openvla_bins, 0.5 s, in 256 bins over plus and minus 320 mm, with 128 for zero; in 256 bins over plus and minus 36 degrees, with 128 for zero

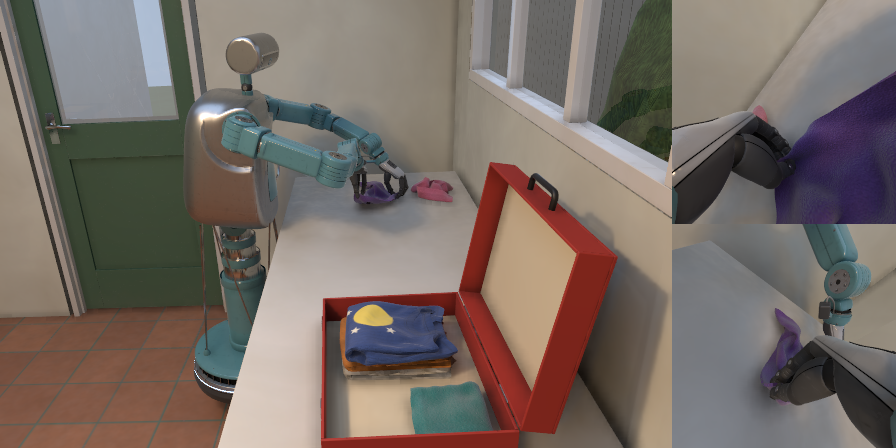R 84 -113 2055, 5 93 38, 42 -36 83, 0, tips 15 38 126, 23 49 125, 5 51 126. L 232 -116 2185, 4 92 38, -91 -13 40, 3, tips 16 -42 121, 21 -60 124, 4 -61 124. Base. Camera 749, -5 -92 -38

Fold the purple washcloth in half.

128 128 128 128 128 128 1 128 128 128 128 128 128 128 128 128 126 127 129 128 127 130 0 128 127 128 128 129 128 128 129 128 128 128 128
